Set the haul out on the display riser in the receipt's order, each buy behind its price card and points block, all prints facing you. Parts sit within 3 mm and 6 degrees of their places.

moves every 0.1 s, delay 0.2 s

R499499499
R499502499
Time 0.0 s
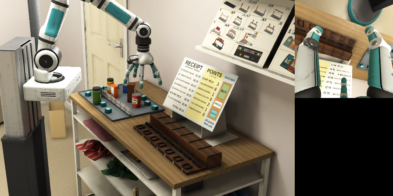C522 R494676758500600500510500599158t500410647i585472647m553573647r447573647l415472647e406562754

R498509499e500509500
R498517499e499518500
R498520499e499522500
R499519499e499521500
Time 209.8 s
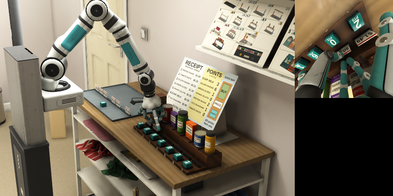C522 R509730765519598510587479544013t500486647i612464630m509512647r491512646l388464630e437586756

R490468517l498499498
R484474525
R479481535499500501500
R474487544499499501500l499500499
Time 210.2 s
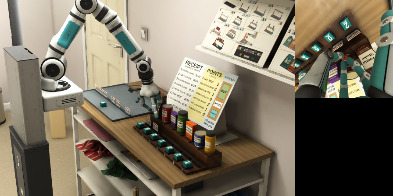C522 R504716773519598510587479544013t500486647i612464629m509512647r491512646l388463630e425578759

R471492550500499501500
R468497552
R467501553500499501500
R468503554500499502500l498499498
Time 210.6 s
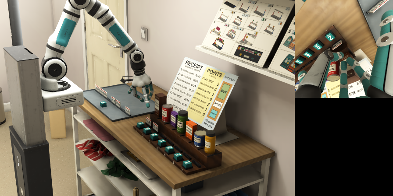C522 R492712794518598509587480545013t500486647i612463629m509512647r491512646l389464631e416575765

R468505554
R468506554
R468507554500499501500l499500499
R468508553500499502500
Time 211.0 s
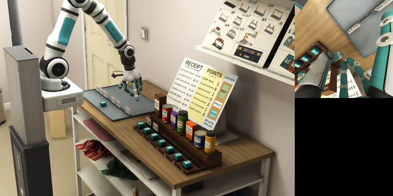C522 R477714818516598508587482545013t500486647i612463629m509512647r491512646l387463629e413576774

R468508553
R468508553501499501500
R468509554500499501500
R469510553500499502500
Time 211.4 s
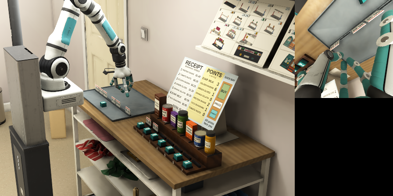C522 R463718842515599507587484547013t500486647i612463629m509512647r491512646l387463629e411579786

R469510553
R469510553501499502500
R468510553
R469510552500499501500
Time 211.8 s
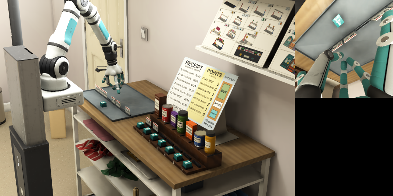C522 R449723866513599506587486548013t500486647i612463629m509512647r491512646l387463629e409586800

R469510551500499501500
R471510550
R473509545501500501500
R476509539501499502500
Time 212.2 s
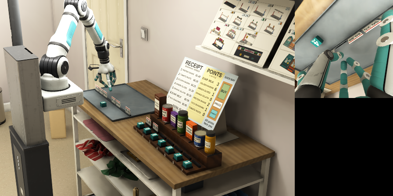C522 R435728889512599505587487548013t500486647i612463629m509512647r491512646l387463629e405596814

R480508533
R484506527
R487505520
R491506513500500500500
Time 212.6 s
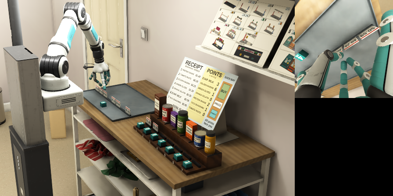C522 R426732905510599506586488549013t500486647i612463629m509512647r491512646l387463629e401605824

R495505507
hold
hold
hold
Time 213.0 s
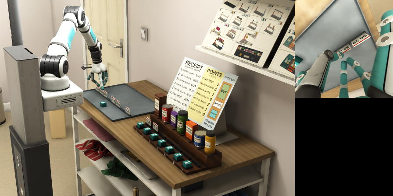C522 R423734909510599505586489549013t500486647i612463629m509512647r491512646l387463629e400609826

hold
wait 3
R500503499t500498500m501501500r499502500
R500507499501500501500
R500511499
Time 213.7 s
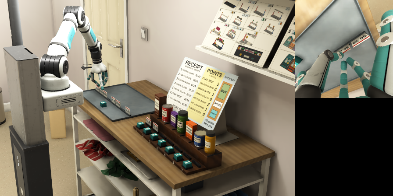C522 R424734909510599505586488549013t500485647i612463629m509512647r491512646l387463629e400609827

R500512498m500501500
R499511498
R499508499
hold
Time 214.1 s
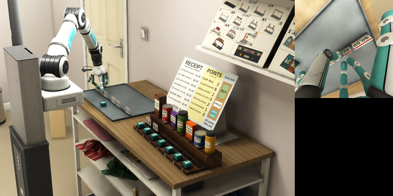C522 R424739909509599506587489549017t500484647i612463629m510513647r490513646l387463629e401612828

R500500498
hold
hold
Rt500502500m499498500r501499500
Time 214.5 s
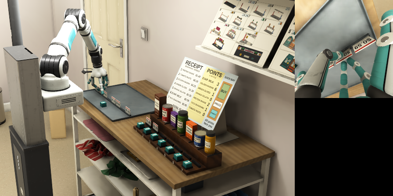C522 R424741909509599506587489549017t500484647i612463629m510513647r490514646l387463629e401612829

Rt500505500m497496500r503496500
Rm497495500
Rt500505500m496495500r503496500
Rt500505500m496495499r503496500
Rt500505500m495494501r503496500
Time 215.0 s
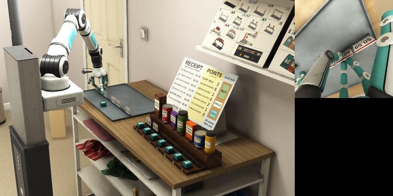C522 R424741909509599506587489549009t500488647i612463629m507510647r492511647l387463629e401612829

Rt500505500m495494501r504495500
Rt500500499m497497500r505494502
Rt500503498m496495496r504496498l501500501
Rt500507495i497501503m494492493r505494493l504501503
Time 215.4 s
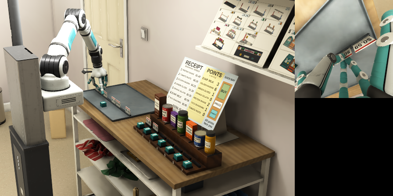C522 R424741909509599506587489549003t500492648i612463629m506507651r493508649l387463629e401612829

Rt500511494i494502505m492491492r507493490l506502505
Rl506502505
Rt500509495i494502505r507493494l506502505
Ri494502505l506502505
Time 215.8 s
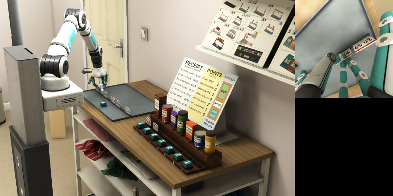C522 R424741909509599506587489549001t500492646i609465632m505506649r493507647l391465633e401612829

Ri494502505m493491494l506502505
R500497499i494502504l506502504
R500494499i494502504l506502504
R500487498i493502504l506502504
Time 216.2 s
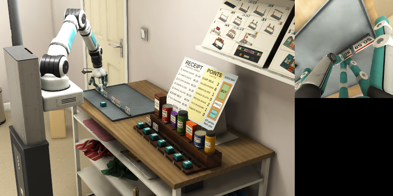C522 R424741909509599506587489549001t500493646i602467638m505507649r493507647l398467638e401612829

R500480497i493502504l506502504
R502474494i493502504l505502503
R506471488i494502503
R512472478
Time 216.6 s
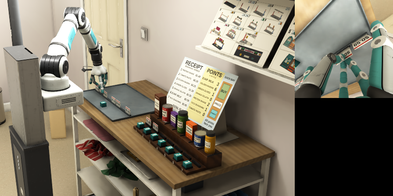C522 R424735908509599506587489549001t500493646i595469642m506507649r493507647l405469643e401607825

R518476468
R524480457499501500500t500507496i498501501l502500500
R528483449
R530486445
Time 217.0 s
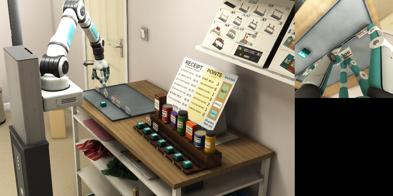C522 R430724897509599506587489549001t500493646i590471644m506507649r493507647l407470644e403596815

R531489443l502501501
R532491443
R532492443
R532493443
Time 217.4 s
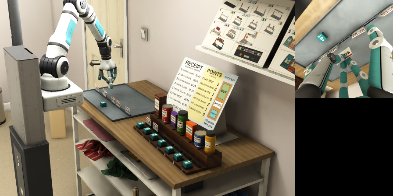C522 R444719874509599506587489548001t500493646i589471645m506507649r493507647l410470644e408585800

R532493443500501499500
R532494442
R532495442499501500500m494490493
R532496443
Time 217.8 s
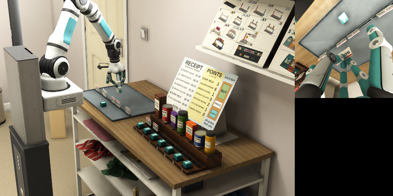C522 R459716849510599507587488548001t500493646i589471645m506507649r493507647l411471645e411579787

R533496443
R533496442
R532497442499501499500
R532497442
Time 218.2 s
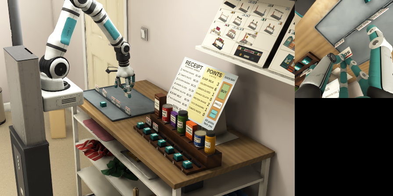C522 R473714824509599506588489547001t500493646i589471645m506506648r494507647l411471645e414577776

R533497443
R533498442
R533500442499501500500
R533501442m494491494r508493494
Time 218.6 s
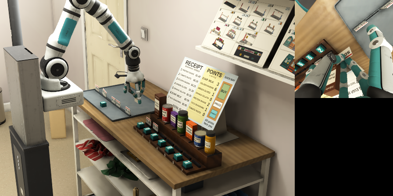C522 R488714799510599506588489547001t500493646i589471645m506506648r494507647l411471645e419577767

R533502443
R533503444
R532506445
R528509450499501499500
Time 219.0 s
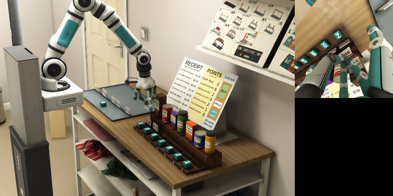C522 R502714774509599506588489546001t500493646i589471645m506506649r494507647l411471645e427580759

R524512456
R520517466
R515522475
R509526485
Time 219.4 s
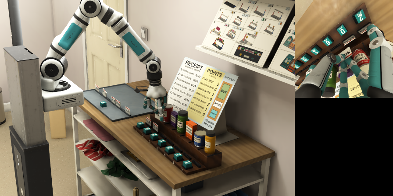C522 R515719753510599505588489545001t500493646i589471645m506506649r494507647l411471645e437586752

R503526492
R500521497
R499515500
R499507501
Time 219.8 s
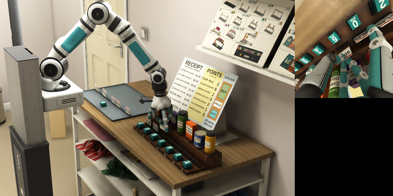C522 R518731747510599505588489545001t500493646i589471645m506506649r494507647l411471645e445592749

hold
hold
hold
hold
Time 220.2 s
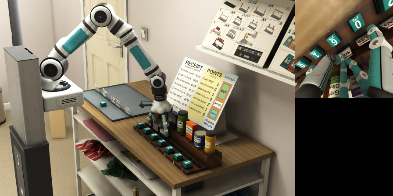C522 R518734747510599505588489545001t500493646i589471645m506506649r494507647l411471645e446593749

hold
R499500500
Rr508492493
R499499500
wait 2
R499500500502503501500
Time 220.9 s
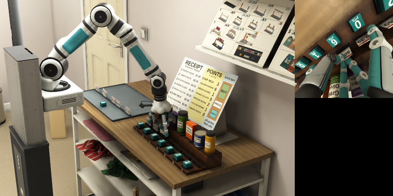C522 R518734748510599505588489545001t500493646i589471645m506506649r494507647l411471645e446593749

R499501499504506502500
R499502499503505501500
R498503499
R498505499501501500500
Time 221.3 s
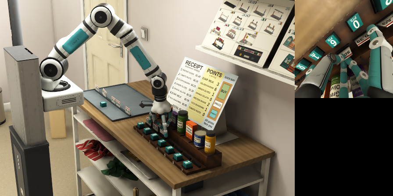C522 R518734747509599508591489540001t500493646i589471645m506506649r494507647l411471645e447594748

R499505500
R499506500500500500500
R499506500500499499500
R499505500501497494500
